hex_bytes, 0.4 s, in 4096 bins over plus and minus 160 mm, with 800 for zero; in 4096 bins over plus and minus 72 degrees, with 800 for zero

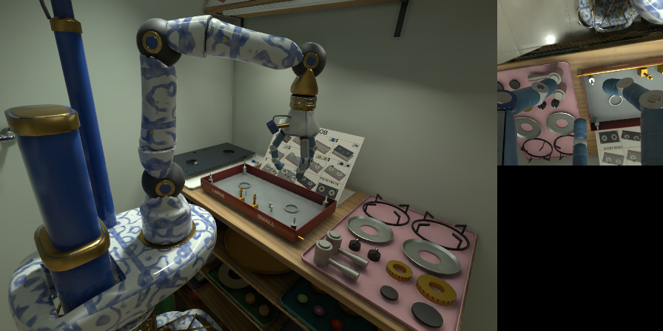R 128 246 590, 0 100 -1, -12 1 99, 62, tips 0 -39 147, 33 20 147, -33 20 147. Base. Camera 527, 2 38 92, 100 -4 0

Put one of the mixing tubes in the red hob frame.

5FE80AA127FD7F8B41900800800800800800800800800800800800800
